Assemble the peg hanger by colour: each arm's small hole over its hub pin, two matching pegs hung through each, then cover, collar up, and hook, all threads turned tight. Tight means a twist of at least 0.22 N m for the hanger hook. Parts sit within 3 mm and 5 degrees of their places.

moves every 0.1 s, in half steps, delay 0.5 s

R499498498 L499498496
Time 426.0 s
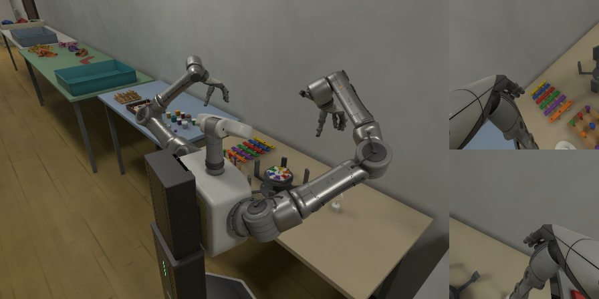C531 R604651531500600500586500550104t509490633i525612635m507613635r489613631e608629439 L485653614500600500414500450104t509510633i525388635m507387635r489387631e400661588

hold
Rr500489501
R499498496r499455493
Ri501500500r499437468
Rr500449443
Rr500478451
Rr501496474
Rr501500493
Rt500502501i500499500r501500498
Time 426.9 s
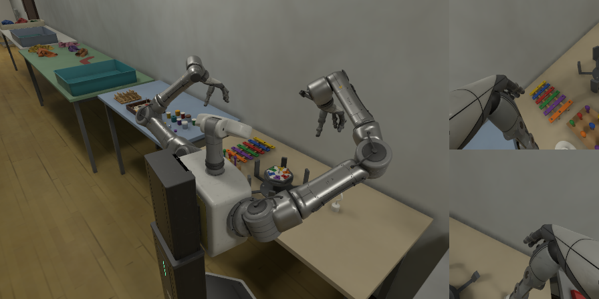C531 R604651531500600500586500550104t509490633i525612635m507613635r488580629e608629439 L485653614500600500414500450104t509510633i525388635m507387635r489387631e400661588

Rt501506501i500496501m500496500
R499496498t501509501i500493500m500493500
Rt502510500i500491500m500490500
R499496496i500490500m500490500
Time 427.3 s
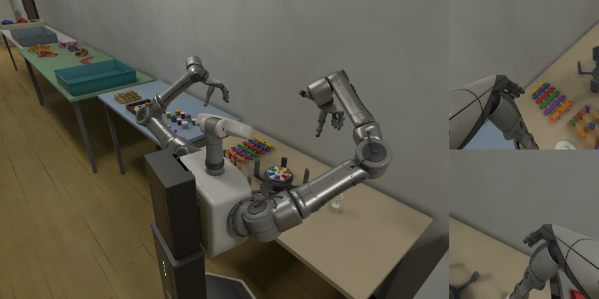C531 R604651531500600500586500550104t509490633i526612635m507613635r488543572e608629439 L485653614500600500414500450104t509510633i525388635m507387635r489387631e400661588

Ri500490500m500489500
Rt500502499i500490500m500489500
Rt501506500i500490500m500489500
Rt501509500i500490500m500490500
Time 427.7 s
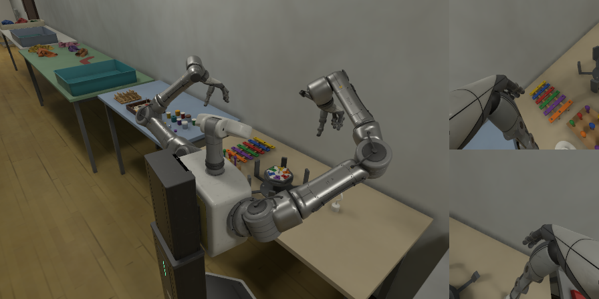C531 R604650531500600500586500550093t510497634i526605636m506607635r489543571e608629439 L485653614500600500414500450104t509510633i525388635m507387635r489387631e400661588

Rt502510500i500489500m500490500
R497498495t502510500i500489500m500489500
Rt502511500i500489500m500489500
R499496496t502510500i500495500m500495500
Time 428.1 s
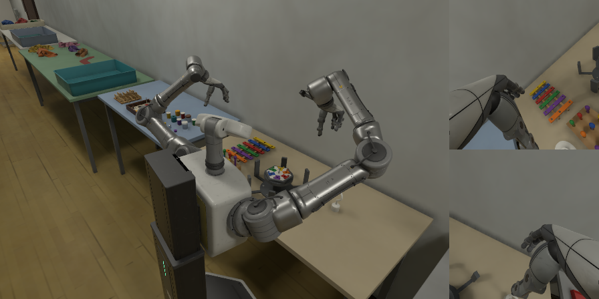C531 R604650531500600500586500550073t511503634i526592636m506593635r489543571e608628439 L485653614500600500414500450104t509510633i525388635m507387635r489387631e400661588

Rt502510500i500497500m500496500
Rt500503499i500496499m500497499
Rt500499500i500499500m500499500
Rt500500501m500499500 B500500501
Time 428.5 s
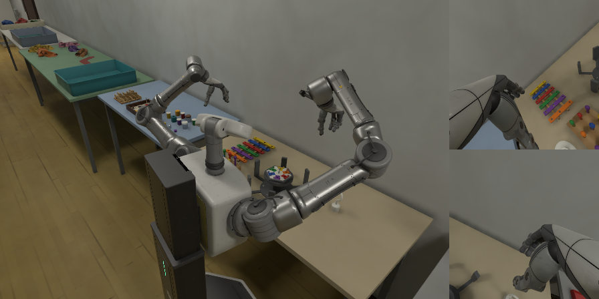C531 R604650531500600500586500550047t513516634i526578636m506579635r489543571e608628439 L485653614500600500414500450104t509510633i525388635m507387635r489387631e400661588

Rt500503500 B499502506
Rt500503500i500499500 B498506516
Rt501515497i499492498m500493498r500500498 L496498499 B496510527
Rt500501500i500500499m501500500r500500499 B494513537
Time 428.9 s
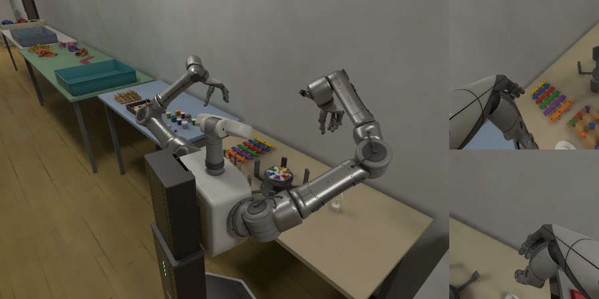C531 R604650530500600500586500550031t514525634i526572635m506573635r489543571e608628439 L485653614500600500414500450104t509510633i525388635m507387635r489387631e400661588

Rt500499501i500503501r500500501 B493517546
Ri500505501m500504501r500500501 B492520554
B490522562
B489524568
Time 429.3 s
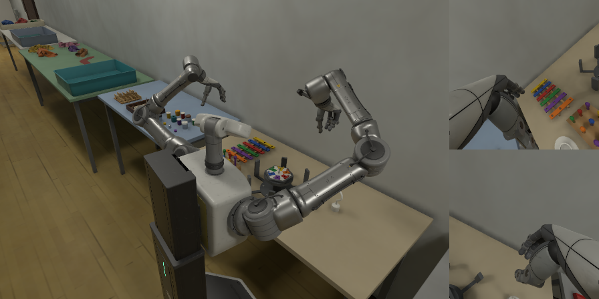C531 R601650535500600500585500553029t515527634i526572635m506573635r489543571e607628443 L478652615500600500415500447104t509510633i525388635m507387635r489387631e396661587

B488526573
B488527576
B488527577
B487527578
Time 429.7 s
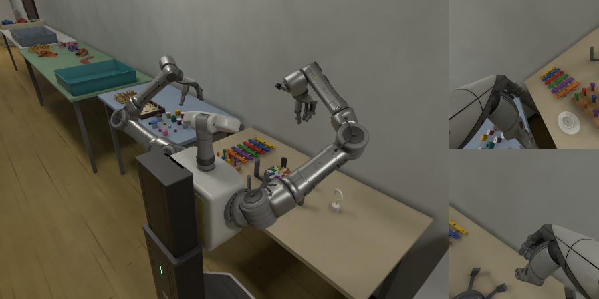C531 R579650559500600500576500565028t515529634i525573635m507573635r489543571e601628466 L447653619500600500424500435104t509510633i525388635m507387635r489387631e372662579

B487527577
B488526574
B489524569
B490523564
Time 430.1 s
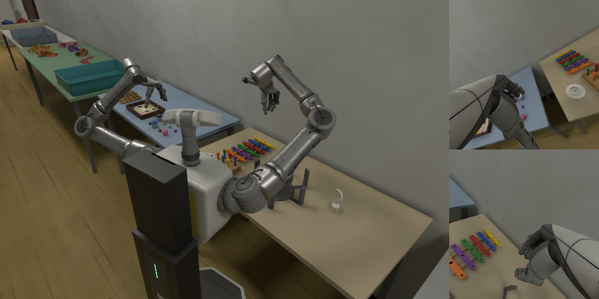C531 R542650586500600500559500581029t515529635i525574635m507573635r489543571e585628500 L399653616500600500441500419104t509510633i525388635m507387635r489387631e336662560

B491521558
B493517549
B494514540
B495511530
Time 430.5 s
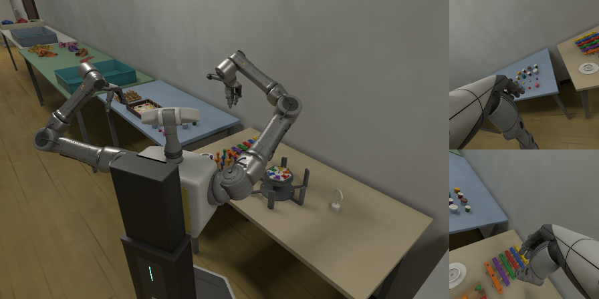C531 R499650605500600500539500592029t515529635i525574635m507573635r489543571e560628531 L353653600500600500461500408104t509510633i525388635m507387635r489387631e304661532

R505500497 B497507519
B499503509
hold
hold
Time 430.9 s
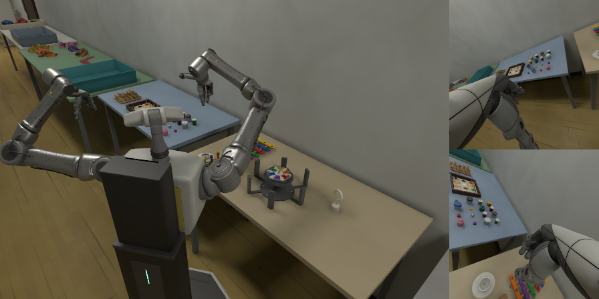C531 R466650612500600500523500597029t515529635i525574635m507573635r489543571e537628550 L322653583500600500477500403104t509510633i525388635m507387635r489387631e285661506

hold
hold
hold
hold
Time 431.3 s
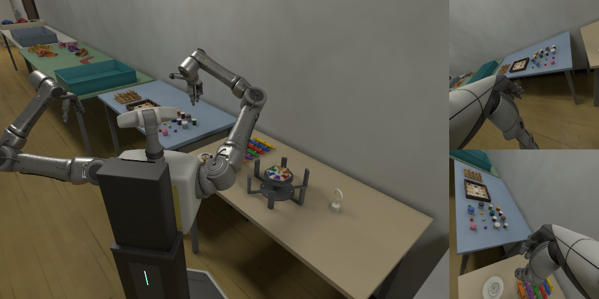C531 R456650613500600500518500598029t515529635i525574635m507573635r489543571e528628556 L314653577500600500482500402104t509510633i525388635m507387635r489387631e279661496

hold
hold
R499498498499500502500
R493502496500500506500
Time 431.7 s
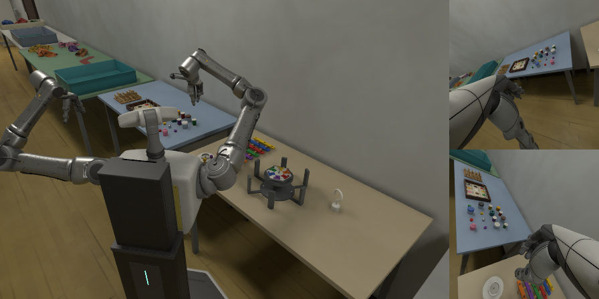C531 R456650613500600500518500598029t515529635i525574635m507573635r489543571e527628556 L314653577500600500482500402104t509510633i525388635m507387635r489387631e279661496

R485506496500502515500e501506502
R476508498498504522500e504506501
R466510497496506530500e505512503
R456512494494508540500e507516504
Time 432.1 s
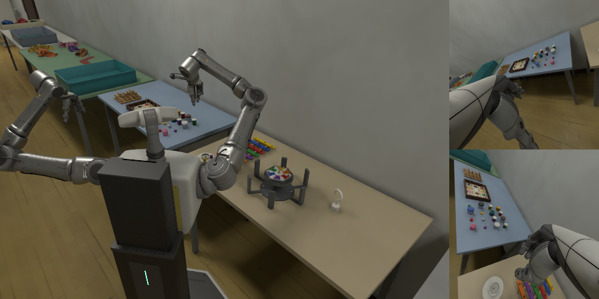C531 R456650613500600500518500598029t515529635i525574635m507573635r489543571e527628556 L314653577500600500482500402104t509510633i525388635m507387635r489387631e279661496

R448512492489510549500e512520503
R441506488485514558500e514524504
R435500487480520567500e515526504
R434490484472524573500e518530503
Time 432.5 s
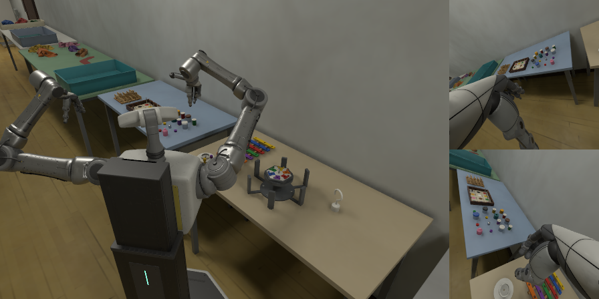C531 R451652613487599499520504598029t515529635i525574635m507573635r489543571e528629556 L314652577500600500482500402104t509510633i525388635m507387635r489387631e279661496

R436478485464528581500e518530503
R440466490454532587500e522536502
R451452497442538592500e522538502
R467444508431542595500e525542500
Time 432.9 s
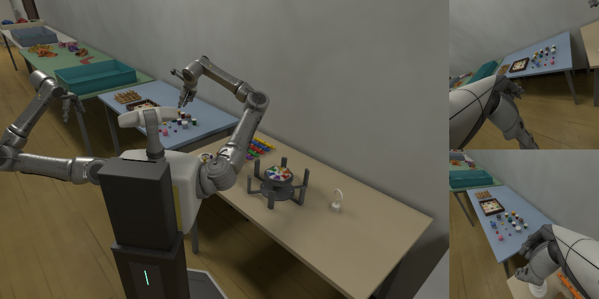C531 R437653611450587493524522594029t515529635i525574635m507573635r489543571e530633557 L314653577500600500482500402104t509510633i525388635m507387635r489387631e279661496

R486436523422544599500e525544498
R508436541412546603500e526542497
R532444560404546605500e526546497
R556452577395546606500e526544495
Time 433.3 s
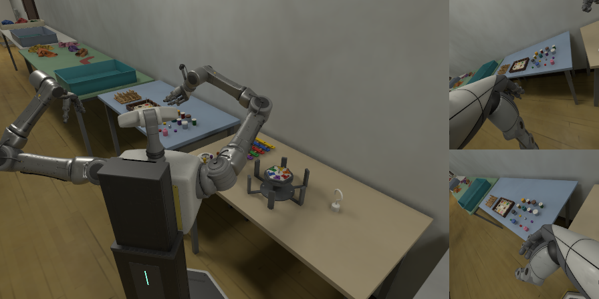C531 R421646609408539490518563576029t515529635i525574635m507573635r489543571e535639557 L314652577500600500482500402104t509510633i525388635m507387635r489387631e279661496

R581468592392546610500e527544493
R603488604389548613500
R624508610390550618500
R641526606394554619500
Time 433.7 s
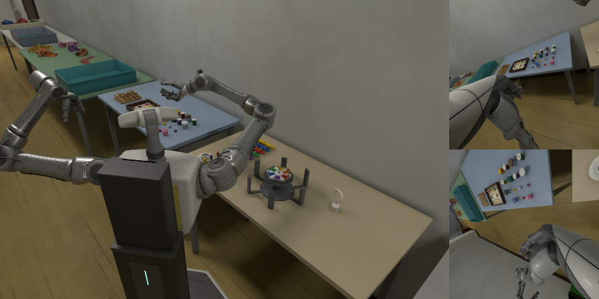C531 R418630617408469523474594523029t515529635i525574635m507573635r489543571e540646556 L314652577500600500482500402104t509510633i525388635m507387635r489387631e279662496

R654544597400558618500
R663556581411564617500e519490482
R668568561421570611500e518478480
R666576536431576604500e516470479
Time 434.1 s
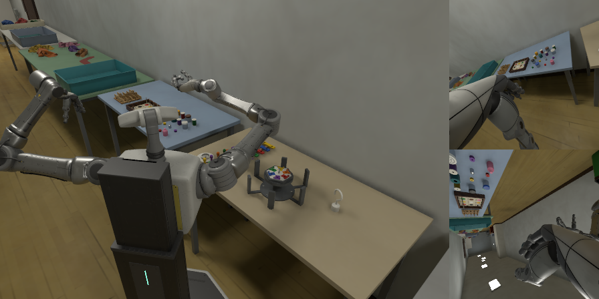C531 R439624642463459584411542481029t515529635i525574635m507573635r489543571e545653555 L314652577500600500482500402104t509510633i525388635m507387635r489387631e279661496

R660582512439580596500e514466479
R648582488449580584500e511468480
R639582469454580573500e510468480
R624576453459578561500e507470483
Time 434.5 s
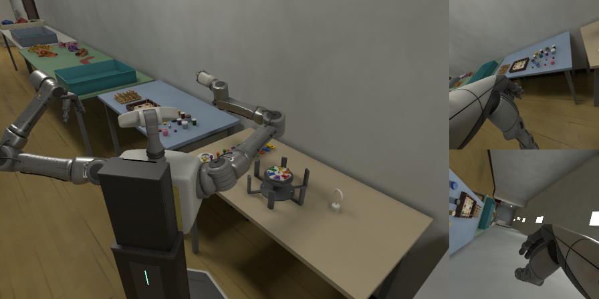C531 R475637663516524596414456525029t515529635i525574635m507573635r489543571e551653551 L314653577500600500482500402104t509510633i525388635m507387635r489387631e279662496

R606568444464572550500e507472483
R589560439466564541500e504474485
R573550437470556533500e503480488
R558540439472550526500e503484490
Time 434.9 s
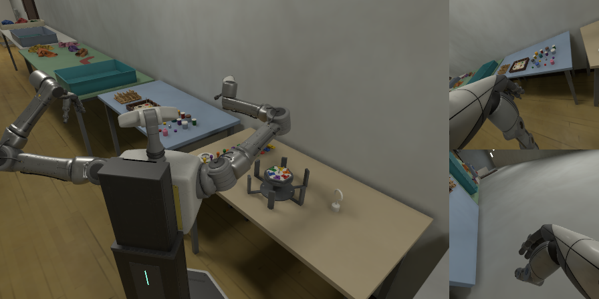C531 R508658664526576559486443581029t515529635i525574635m507573635r489543571e555647545 L314653577500600500482500402104t509510633i525388635m507387635r489387631e279661496

R544532443476542520500e500484494
R534526451479534517500e500488494
R526520457484526514500e499490498
R519512466487520509500
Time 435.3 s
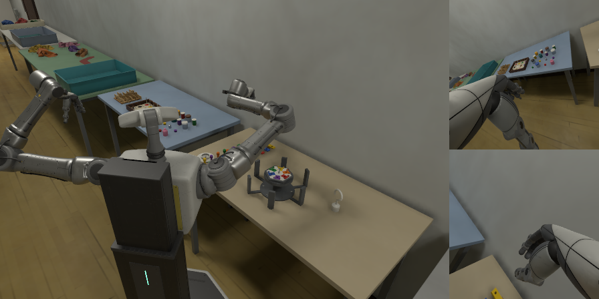C531 R530674651515596525546471584029t515529635i525574635m507573635r489543571e558641540 L314653577500600500482500402104t509510633i525388635m507387635r489387631e279662496

R513506476490512506500
R506504487495506503500
R503500495
hold
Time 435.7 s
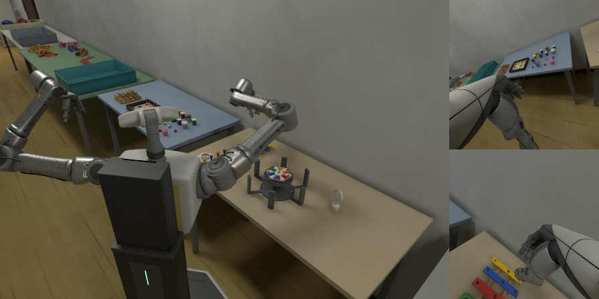C531 R538682639504600506572493569029t515529635i525574635m507573635r489543571e559638537 L314653577500600500482500402104t509510633i525388635m507387635r489387631e279662496

hold
R508506502
R516514510
R530530520
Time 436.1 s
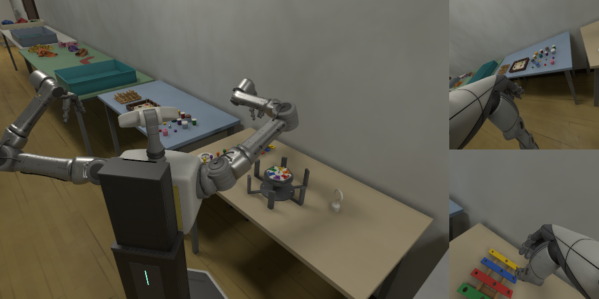C531 R540683635500600500577500563029t515529635i525574635m507573635r489543571e560637536 L314653577500600500482500402104t509510633i525388635m507387635r489387631e279661496

R540544529
R545560533
R544570530e494534521
R536576526
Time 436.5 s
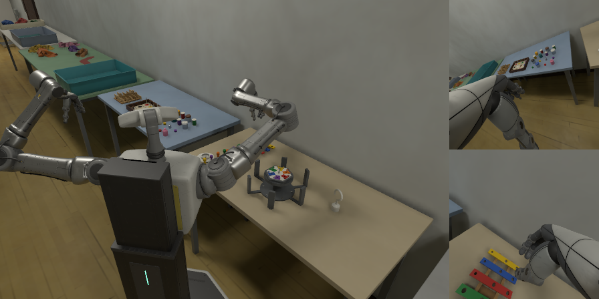C531 R541684635500600500577500563029t515529635i525574635m507573635r489543571e560638536 L314653577500600500482500402104t509510633i525388635m507387635r489387631e279661496

R528576520502500501500
R520578511
R513574506
R508570502
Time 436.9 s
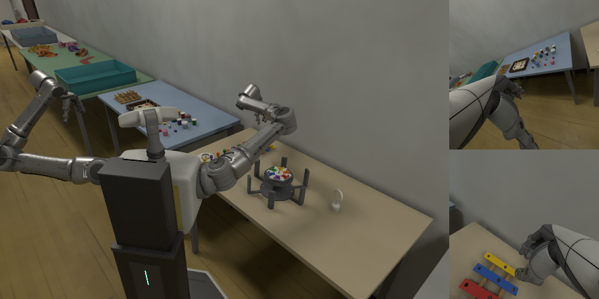C531 R549695642500600499577500563029t515529635i525574635m507573635r489543571e559644540 L314653578500600500482500402104t509510633i525388635m507387635r489387631e279661496

R504564499e497532510
R501548498e495520509
R501528498
R501512496
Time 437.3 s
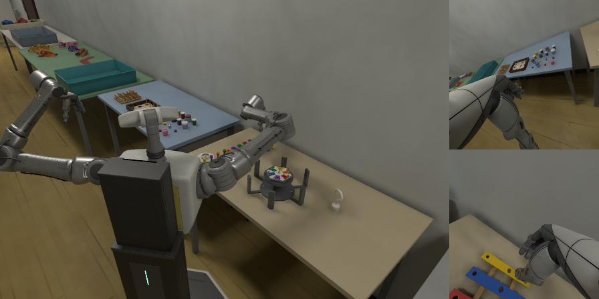C531 R555712647500600499577501563029t515529635i525574635m507573635r489543571e559652543 L314653577500600500482500402104t509510633i525388635m507387635r489387631e279662496

hold
hold
hold
R501504498
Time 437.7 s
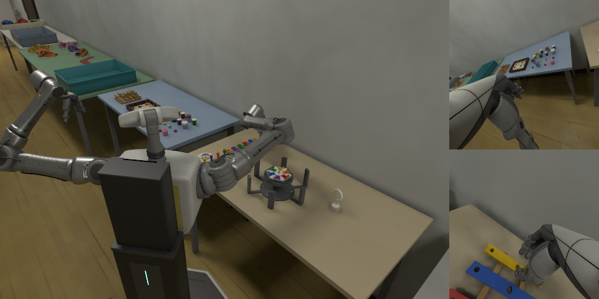C531 R555725647500600500577500563029t515529635i525574635m507573635r489543571e559659544 L314652577500600500482500402104t509510633i525388635m507387635r489387631e279662496

R501512498
R502518499
R502522499
R501520498
R501514498
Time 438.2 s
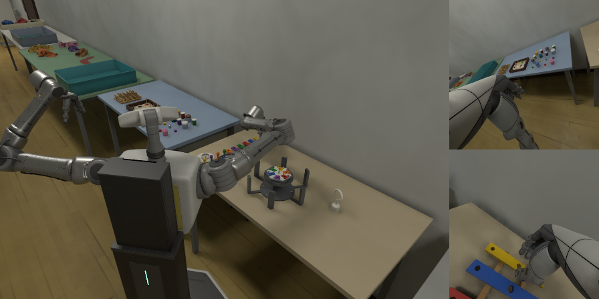C531 R555726647500600500577500563029t515529635i525574635m507573635r489543571e559660544 L314653577500600500482500402104t509510633i525388635m507387635r489387631e279662496

hold
R501500498
hold
hold
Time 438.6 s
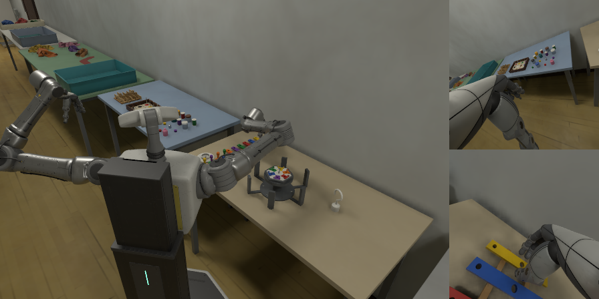C531 R555730647500600500577500563029t515529635i525574635m507573635r489543571e559662545 L314653577500600500482500402104t509510633i525388635m507387635r489387631e279662496

Rt501504500i500499500m500499500
Rt501506500i500495500m500495500
hold
Ri500495500m500495500
Rt500505498i500499499m500499499
Rt501514496i500496499m500496498r500500497
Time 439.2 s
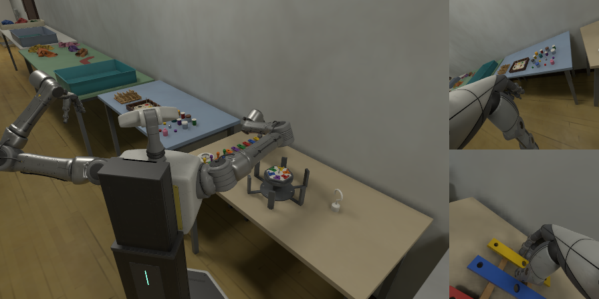C531 R555732647500600500577500563029t515529635i525574635m507573635r489543571e559663545 L314653577500600500482500402104t509510633i525388635m507387635r489387631e279662496

R501496496t502520493i499493497m500493496
R501488496t502520493i499490497m500490496r500500497
R501474498t501519493r500500497
R501450498t502520493i498489497m499489496r500500497
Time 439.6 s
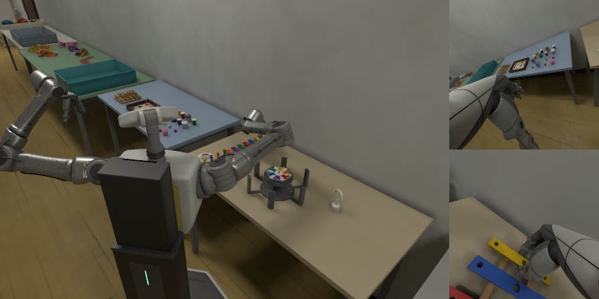C531 R555732647500600500577500563020t516533635i525569636m507569635r489543571e559663545 L314653577500600500482500402104t509510633i525388635m507387635r489387631e279662496

R501428498t502520493r500500497
R502410492500496500500t502520493r500501497e500454492
R504398485500490500500t501520493m499490496r500501497e507446481
R506404469500480500500t501519493i499490497m500491496r500501497e523452461
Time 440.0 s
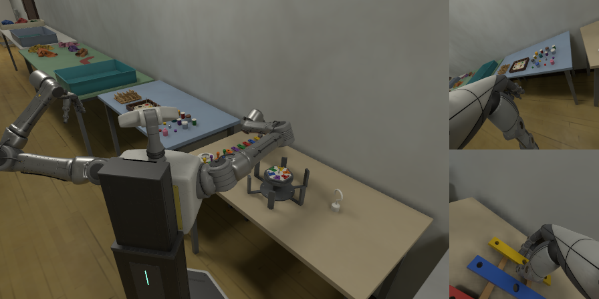C531 R555731647500600500577500563017t516536634i526569635m507569635r489543568e559663545 L314653577500600500482500402104t509510633i525388635m507387635r489387631e279662496

R509420451500468500500t501518494i499491497e539458440
R512448431499454502500t501517494m500492497r500501498
R514472417499442502500t501517494
R516490411499438502500t501517494r500502499
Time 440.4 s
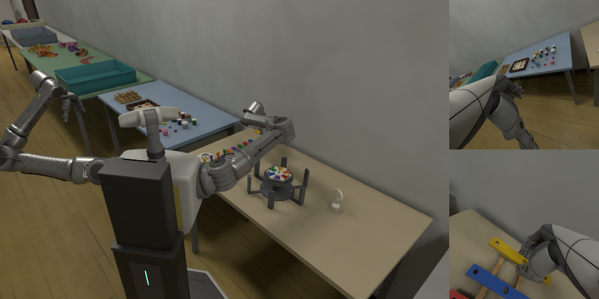C531 R555716647500600500576500564017t516536634i525569635m507569635r489544564e560655543 L314653578500600500482500402104t509510633i525388635m507387635r489387631e279662496

R514498410498438501500t501517494
R514500410498438501500t501518494
R514502410499436502500t501518494
R514500410499436502500t501518494
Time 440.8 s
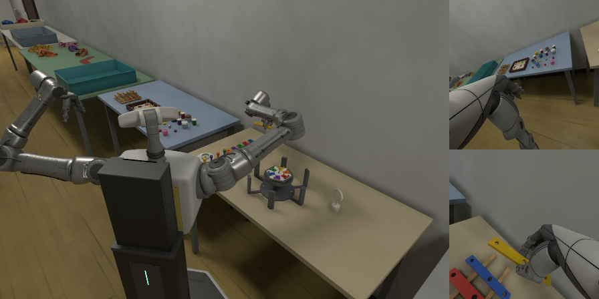C531 R557699637500600500559499581017t516536634i525569635m507569635r489545561e568646529 L314653577500600500482500402104t509510633i525388635m507387635r489387631e279662496

R514500410499438502500t501518494
R514500410498438501500t501518494
R514500410498438501500t500518494
R514500410498438501500t500517494
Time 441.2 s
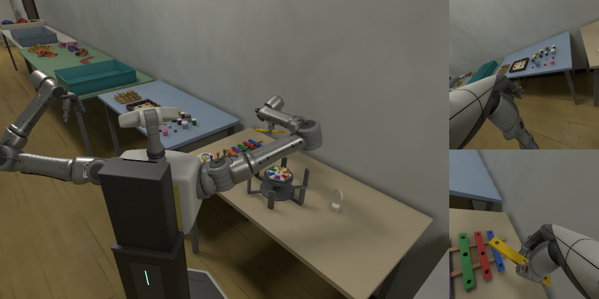C531 R560698618501600500516500599017t516536634i525569635m507569635r489547560e579645506 L315652577500600500482500402104t509510633i525388635m507387635r489387631e279661496

R514500410499436504500t500517494
R512498410499436504500t500517494
R513498412498438501500t500518494
R511500420498444501500t500518494
